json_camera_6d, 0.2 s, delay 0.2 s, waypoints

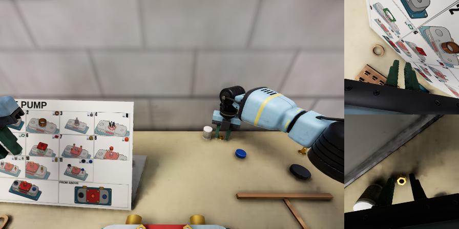R 239 103 591, 1 85 52, 93 18 -32, 34. L -386 85 290, 0 86 52, 87 -26 43, 14. Base. Camera 407, 0 -86 -51
{"right": {"position": [0.239, 0.103, 0.591], "rotation": [0.369, -0.488, 0.791, 0.929, 0.181, -0.322], "gripper": 0.034}, "left": {"position": [-0.386, 0.085, 0.290], "rotation": [-0.498, -0.449, 0.742, 0.867, -0.257, 0.427], "gripper": 0.014}, "base": [0.000, 0.000, 0.000]}

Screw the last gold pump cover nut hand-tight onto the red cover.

{"right": {"position": [0.238, 0.103, 0.591], "rotation": [0.370, -0.488, 0.790, 0.929, 0.182, -0.323], "gripper": 0.003}, "left": {"position": [-0.386, 0.085, 0.290], "rotation": [-0.499, -0.445, 0.744, 0.867, -0.263, 0.424], "gripper": 0.014}, "base": [0.000, 0.000, 0.000]}
